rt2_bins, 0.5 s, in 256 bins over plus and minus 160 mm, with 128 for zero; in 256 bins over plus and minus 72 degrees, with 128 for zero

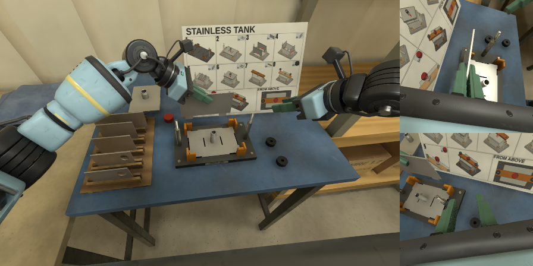R 521 -262 151, 63 37 -68, 50 -87 0, 34. L 585 -65 137, 2 -78 -63, -100 -4 1, 3. Base. Head -5 50. Camera 181 -7 464, 64 -6 -77, -9 -100 0

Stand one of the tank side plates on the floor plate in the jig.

0 128 128 128 128 128 128 177 122 118 114 128 128 128 254 128 128 128 128 128
